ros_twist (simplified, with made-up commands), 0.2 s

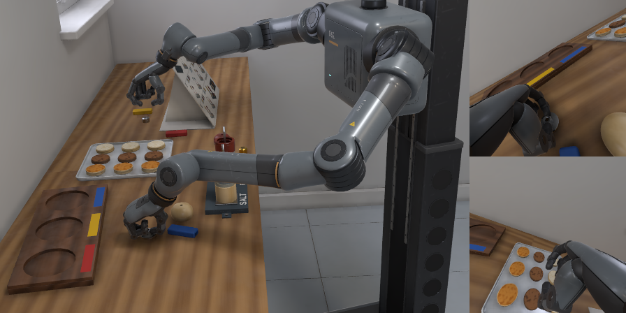R 598 -334 1028, 7 19 -98, 86 -50 -4, 12, tips 17 26 107, 26 67 109, 6 43 74, -13 40 66. L 674 101 855, -9 -18 -98, -95 30 3, 3, tips 17 -32 107, 25 -58 109, 6 -44 69, -13 -40 62. Base. Camera 751 1387 1610, -21 -89 -41, -97 25 -6

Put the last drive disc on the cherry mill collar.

right_twist: {linear: {x: 0.000, y: 0.000, z: 0.000}, angular: {x: 0.00, y: 0.00, z: 0.00}}
right_gripper: {position: 0.012}
right_thumb: {thumb_x: 0.000, thumb_y: 0.000, thumb_z: 0.000}
right_index: {index_x: 0.000, index_y: 0.000, index_z: 0.000}
right_middle: {middle_x: 0.000, middle_y: 0.000, middle_z: 0.000}
right_ring: {ring_x: 0.000, ring_y: 0.000, ring_z: 0.000}
left_twist: {linear: {x: 0.000, y: 0.000, z: 0.000}, angular: {x: 0.00, y: 0.00, z: 0.00}}
left_gripper: {position: 0.000}
left_thumb: {thumb_x: 0.000, thumb_y: 0.000, thumb_z: 0.000}
left_index: {index_x: 0.000, index_y: 0.000, index_z: 0.000}
left_middle: {middle_x: 0.000, middle_y: 0.000, middle_z: -0.014}
left_ring: {ring_x: 0.000, ring_y: 0.000, ring_z: -0.009}
cmd_vel: {linear: {x: 0.000, y: 0.000}, angular: {z: 0.00}}
